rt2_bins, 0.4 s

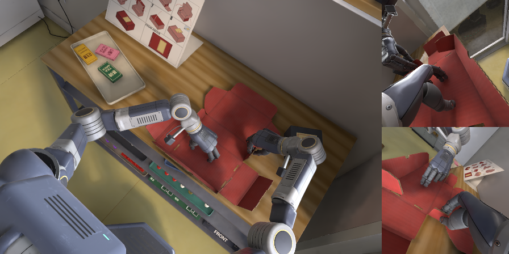R 630 -115 878, -2 13 -99, -4 99 13, 2, tips 15 38 125, 24 54 126, 6 56 125, -10 41 66, -21 39 60. L 515 27 837, 1 0 -100, -13 99 0, 60, tips 15 -9 125, 23 -85 125, 6 -84 125, -10 -40 66, -22 -39 59. Base. Camera 121 -151 1889, 38 23 -89, 65 -76 8

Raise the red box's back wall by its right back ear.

0 124 128 129 126 128 130 255 129 139 124 127 123 126 127 124 126 128 128 126 128 128 126 128 128 128 128 128 128 140 128 122 127 128 134 128 128 134 126 128 128 126 128 127 126 128 128 128
